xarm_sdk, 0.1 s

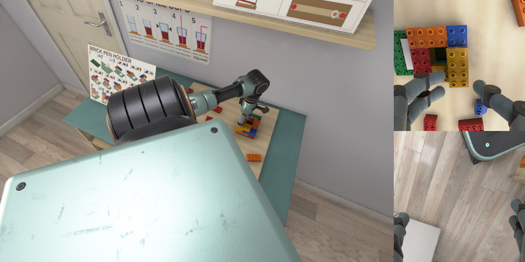R 249 -332 743, 0 0 -100, 34 94 0, 126, tips 0 -75 146, 12 74 147, -12 74 147. L 456 495 907, 2 2 -100, -78 -63 -3, 35, tips 0 26 145, 12 -26 146, -12 -26 146. Base. Head 71 55. Camera 76 68 1588, 19 54 -82, 94 -33 0
right.set_servo_cartesian([249.0, -332.3, 743.1, -180.0, -0.2, 159.9])
right.set_gripper_position(850)
right.move_thumb(0.0, -74.9, 145.6)
right.move_index(11.5, 73.7, 146.7)
right.move_middle(-11.5, 73.7, 146.7)
left.set_servo_cartesian([456.3, 494.6, 906.5, -178.4, 0.3, -51.1])
left.set_gripper_position(237)
left.move_thumb(0.0, 26.1, 144.7)
left.move_index(11.5, -26.2, 146.0)
left.move_middle(-11.5, -26.2, 146.1)
base.move(0.0, 0.0, 0.0)
head.move(70.8, 55.5)

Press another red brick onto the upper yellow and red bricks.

right.set_servo_cartesian([248.9, -332.1, 743.1, -179.9, -0.1, 159.9])
right.move_index(11.5, 73.6, 146.8)
right.move_middle(-11.5, 73.6, 146.8)
left.set_servo_cartesian([424.8, 519.9, 908.5, -178.9, 0.0, -69.1])
left.set_gripper_position(254)
left.move_thumb(0.0, 27.7, 145.1)
left.move_index(11.5, -27.1, 146.8)
left.move_middle(-11.5, -27.0, 146.9)
